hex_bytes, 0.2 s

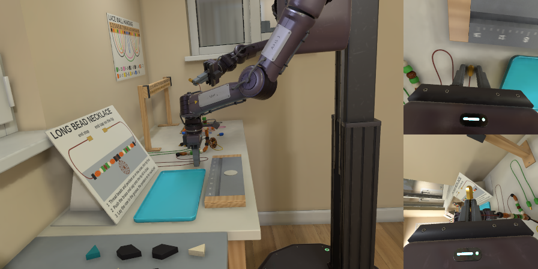R -34 110 1406, -75 32 -57, 4 90 44, 4. L -53 405 1188, 0 100 0, -9 0 -100, 25. Base. Camera 417, -2 24 97, 100 8 0

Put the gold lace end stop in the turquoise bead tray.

800800800800800800FFF800800800800800800ED4800800800
